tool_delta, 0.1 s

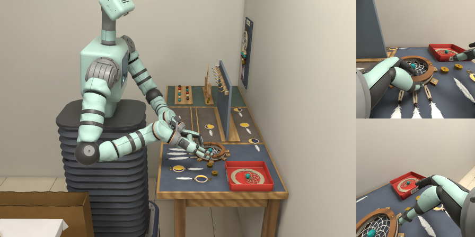R 104 708 1201, 70 57 43, 53 0 -85, 81, tips 13 -11 103, 20 89 104, 5 89 105. L 90 773 1313, 23 68 -69, -96 5 -27, 5, tips 13 -27 104, 13 -52 105, 5 -37 54. Base. Camera 798, 0 42 91, 100 0 0

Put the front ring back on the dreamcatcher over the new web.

R500500500t501500501i500500501m500500500 L498500501500500500495t500494499i501506498m500500500 B500500500
